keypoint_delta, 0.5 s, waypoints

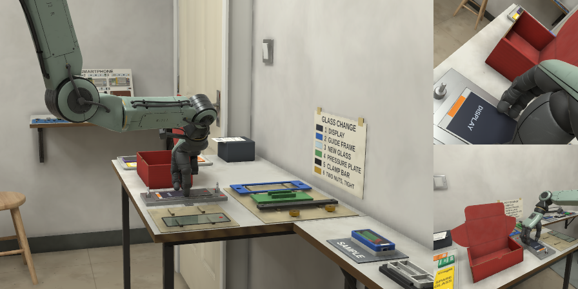R -92 415 1596, 0 100 0, -27 1 96, 48, tips 19 22 149, 31 87 150, 9 91 150, -13 51 68. Camera 1288, 0 18 98, 100 -1 0

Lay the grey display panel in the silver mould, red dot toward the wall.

R499500500504500488498500512t501493500i499509500m500506500r500497511
